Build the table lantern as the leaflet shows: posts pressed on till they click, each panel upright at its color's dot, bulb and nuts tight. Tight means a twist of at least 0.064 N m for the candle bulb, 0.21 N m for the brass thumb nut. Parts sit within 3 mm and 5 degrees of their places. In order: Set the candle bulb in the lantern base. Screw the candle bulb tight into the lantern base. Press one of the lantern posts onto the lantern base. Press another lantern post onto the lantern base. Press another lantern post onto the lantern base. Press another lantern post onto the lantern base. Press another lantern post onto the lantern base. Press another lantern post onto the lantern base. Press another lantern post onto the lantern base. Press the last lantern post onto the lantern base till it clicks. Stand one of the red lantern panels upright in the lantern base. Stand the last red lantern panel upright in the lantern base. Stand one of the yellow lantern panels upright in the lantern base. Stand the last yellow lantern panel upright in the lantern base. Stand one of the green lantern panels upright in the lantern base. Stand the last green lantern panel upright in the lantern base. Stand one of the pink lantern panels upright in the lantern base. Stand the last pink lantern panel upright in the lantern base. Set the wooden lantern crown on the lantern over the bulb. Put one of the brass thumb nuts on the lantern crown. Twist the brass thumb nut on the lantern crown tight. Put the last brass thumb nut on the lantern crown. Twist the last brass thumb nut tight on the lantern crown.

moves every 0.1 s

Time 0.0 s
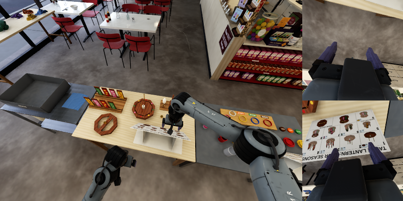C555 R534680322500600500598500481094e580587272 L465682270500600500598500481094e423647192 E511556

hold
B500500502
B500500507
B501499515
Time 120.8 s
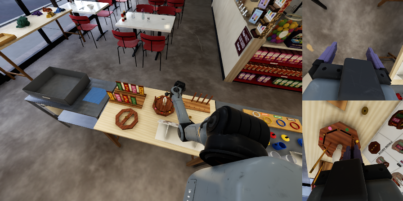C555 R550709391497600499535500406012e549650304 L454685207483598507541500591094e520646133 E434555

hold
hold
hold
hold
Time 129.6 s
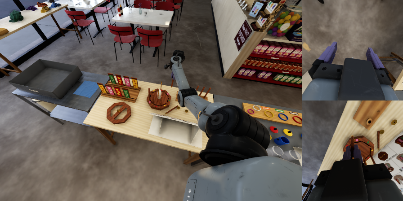C554 R545669434500600500548500412012e547620345 L453682209483598507541500591094e518644136 E434555

R450489497500495500500
R449496494499495500500
R449502492500496501500
R450509490500496501500
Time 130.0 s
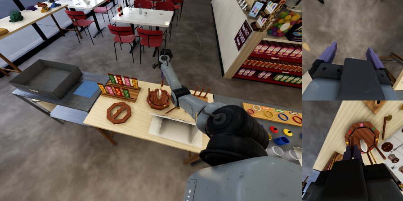C554 R522667432500600500554500416012e537620344 L453682210483598507541500591094e518644136 E434555

R452515489500496500500
R456519489500496500500
R463521491
R477520494
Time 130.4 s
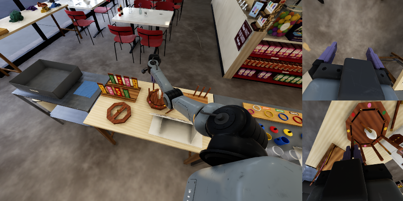C554 R503675427500600500558500419012e527619342 L453682209483598507541500591094e518644136 E434555

R489516497500499500500
R497508499
R500502500
hold
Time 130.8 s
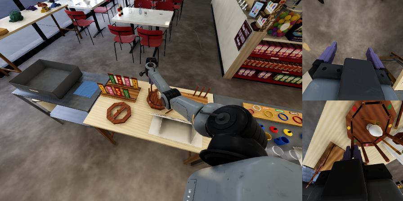C554 R500679426500600500559500419012e525619341 L453682209483598507541500591094e518644136 E434555

hold
R500502501
R500505502
R500507502
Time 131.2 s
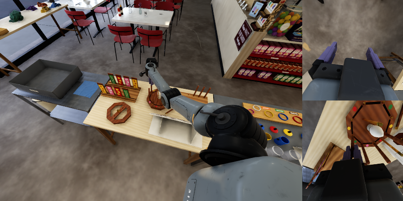C554 R500680427500600499559499419012e525618342 L453682209483598507541500591094e518644136 E434555

R500509500
R500512500
R500513500
R500508500
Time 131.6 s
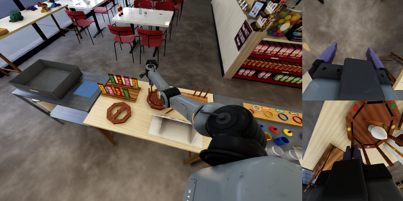C554 R500684427500600499559499419012e524617343 L453682210483598508541500591094e518644136 E434555

hold
hold
R501503499
R501500499
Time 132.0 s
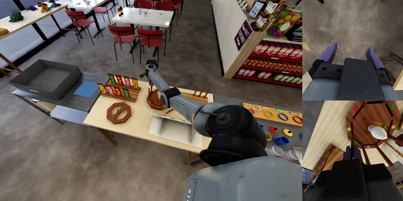C554 R500684427500600500559500419012e524617342 L453682209483598507541500591094e518644136 E434555

R500499499
R500499500
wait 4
R500498501
hold
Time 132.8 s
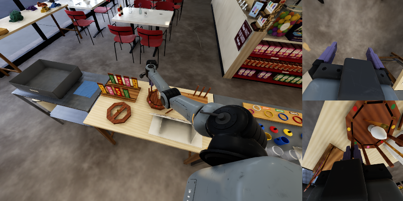C554 R500684427500600500559500419012e524618342 L453682209483598507541500591094e518644136 E434555

hold
R500498501500500500520
hold
hold
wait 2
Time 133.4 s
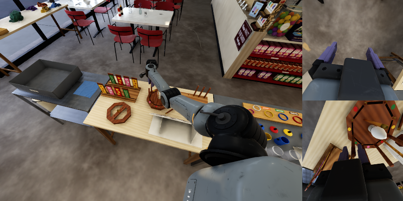C554 R500683427500600500559500419032e524617342 L453682210483598508541500591094e518644136 E434555

hold
hold
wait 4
R500501499
hold
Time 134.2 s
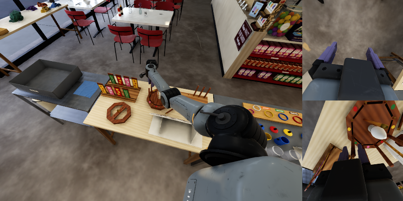C554 R500684427500600500559500419032e524618342 L453682209483598507541500591094e518644136 E434555

hold
hold
R500490500
R500479500
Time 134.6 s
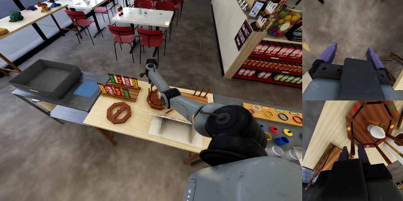C554 R500681427500600500559500419032e525618342 L453682209483598507541500591094e518644136 E434555

R501472501
R505471501
R516475503500501500500
R529480505500502500500
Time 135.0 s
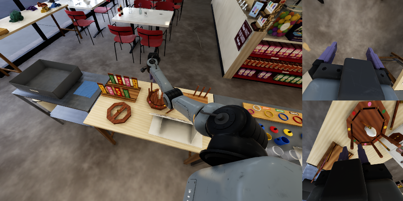C554 R505669428500600500558500418032e528619342 L453682209483598507541500591094e518644136 E434555

R541486508500503500500
R548492509499504500500
R550496509499504500500
R550499509500504500500
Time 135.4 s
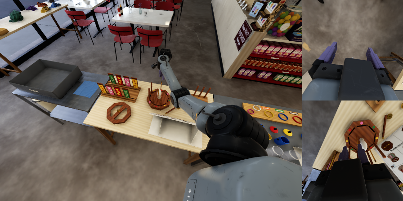C554 R526666431500600500553500415032e538620344 L453682209483598508541500591094e519644136 E434555

R550503507500504500500
R551505505500504500500
R551507503500504499500
R551508501500504499500
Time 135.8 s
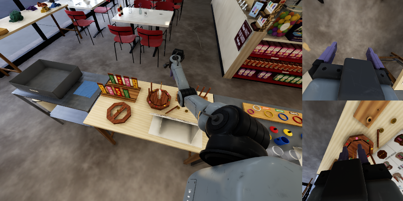C554 R548668433500600500548500412032e547620345 L453682209483598508541500591094e519644136 E434555

R550509498500503500500
R550509495500503500500
R550510492500504499500
R549510491500504499500
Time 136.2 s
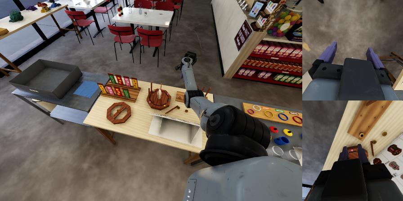C554 R571672430500600500543500410032e556622343 L453682209483598508541500591094e519644136 E434555

R549509490500504500500
R549509489500504500500
R549509488500504499500
R547510488500504499500
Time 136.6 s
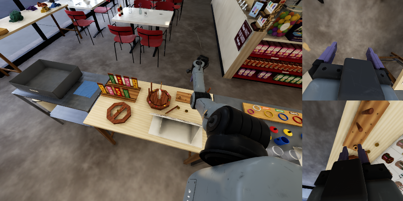C554 R593676425500600500537500407032e565623341 L453682209483598508541500591094e519644136 E434555

R540511490
R530512493
R516518496
R505524498
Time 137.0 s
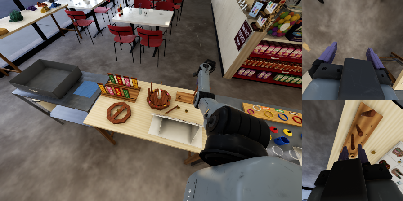C554 R604684422500600500536500407032e570622340 L453682209483598508541500591094e518644136 E434555

R500525500
R500522500
R500512501
hold
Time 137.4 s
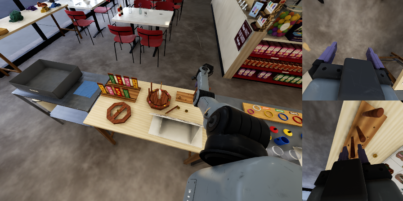C554 R604691422500600500536500407032e569621342 L453682209483598507541500591094e518644136 E434555

hold
hold
R500500499500501500468
hold
hold
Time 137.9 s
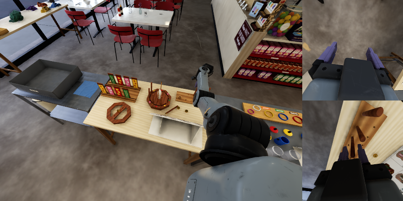C554 R603691422500600500535500406031e569621342 L453682209483598507541500591094e518644136 E434555

hold
hold
hold
hold
hold
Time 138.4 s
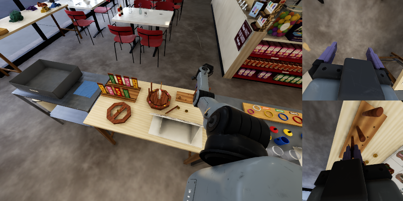C554 R603691422500600500535500406012e569621342 L453682209483598507541500591094e518644136 E434555

R500492500
R499484501
R492486503500499500500
R483491506500497500500
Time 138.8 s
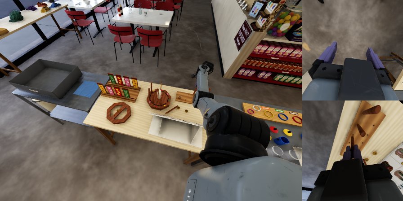C554 R601686423500600500536500407012e568622341 L453682209483598507541500591094e518644136 E434555

R470493509500493500500
R459492512500489500500
R454492514500487500500
R453491514500486501500
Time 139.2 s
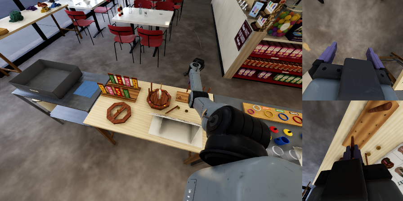C554 R583682429501600500552500414012e562622342 L453682209483598507541500591094e518644136 E434555

R453492512500486501500
R452493511500487500500
R451494509500487500500
R451495507500486501500
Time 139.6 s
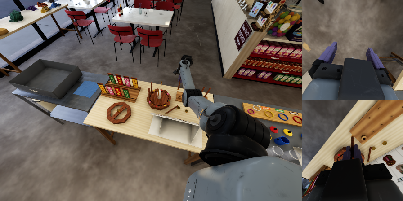C554 R562679434501600500569500427012e554621344 L453682209483598507541500591094e518644136 E434555

R451496504500486501500
R451496503500487500500
R451497502500487500500
R450498500500487501500
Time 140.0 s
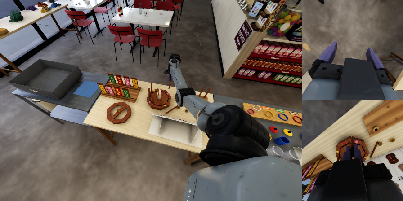C554 R540678435501600500582499443012e545620345 L453682209483598507541500591094e518644136 E434555

R450498499500486501500
R452498500500487500500
R457498500500490500500
R465498500500494501500
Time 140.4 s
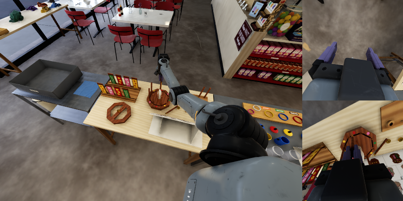C554 R519677435500600500591500458012e536617346 L453682209483598507541500591094e518644136 E434555

R479503500
R491508500
R498507500500500500500
hold
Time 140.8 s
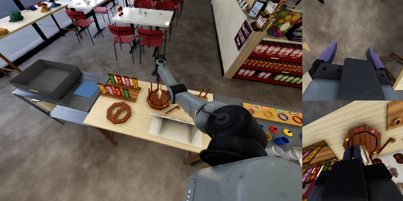C554 R515679435500600500591500459012e533615347 L453682209483598507541500591094e518644136 E434555

hold
hold
R501501501
R500503501
R500505501
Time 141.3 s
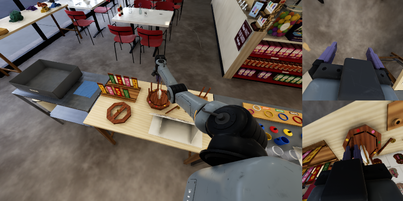C554 R515680435500600500591500459012e533614347 L453682209483598507541500591094e518644136 E434555

R500509501
R500512500
R500513500
R500509500
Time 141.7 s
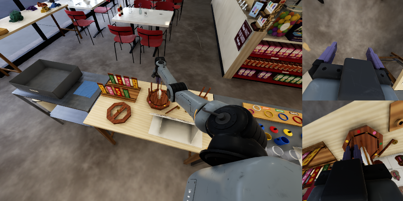C554 R515684435500600499591500459012e532612348 L453682209483598508541500591094e518644136 E434555

hold
hold
R500502499
R500500499
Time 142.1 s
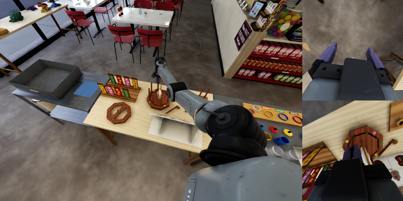C554 R515684435500600500591500459012e532613348 L453682209483598507541500591094e518644136 E434555

R500499500
hold
hold
hold
R500499500500500500520
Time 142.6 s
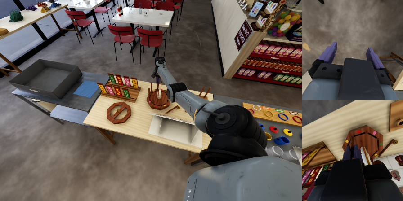C554 R515684435500600500591500459012e532613348 L453682209483598507541500591094e518644136 E434555

hold
hold
hold
hold
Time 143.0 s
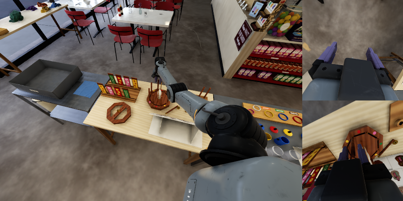C554 R515684435500600500591500459032e533613348 L453682209483598508541500591094e518644136 E434555

hold
hold
hold
R500489500
R501477500
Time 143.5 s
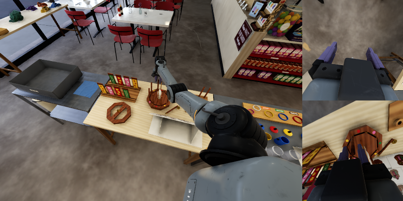C554 R515680435500600500591500459032e533614348 L453682209483598507541500591094e518644136 E434555

R502473500
R506475500
R519483500500503500500
R534492500500507500500
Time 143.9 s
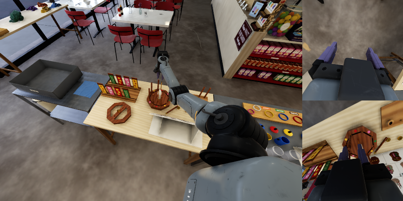C554 R521671435500600501590500456032e535617346 L453682209483598508541500591094e519644136 E434555

R546499500499510500500
R552503500499512500500
R553505499500513500500
R554507499500513500500
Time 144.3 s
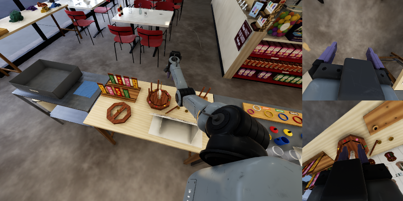C554 R544673435499600500580501440032e545620345 L453682209483598508541500591094e519644136 E434555

R554507498500512499500
R553506497500512499500
R553506495500513500500
R553505493500513500500e523504495
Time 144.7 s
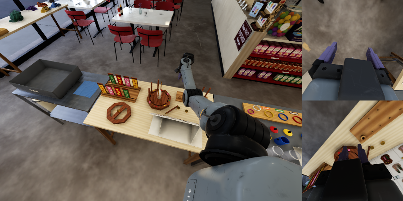C554 R568675433499600500567501426032e555621345 L453682209483598508541500591094e519644136 E434555

R553504491500513499500
R553503489500513499500
R552502487500512500500
R552502486500512500500
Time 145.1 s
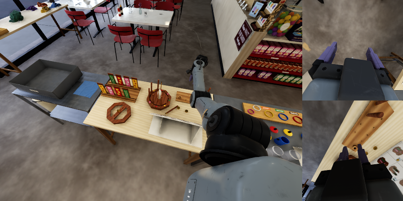C554 R592676427499600500551501414032e565622342 L453682209483598508541500591094e519644136 E434555

R552503484500513499500
R550504483500512499500
R543506485500509499500
R534509488500506500500
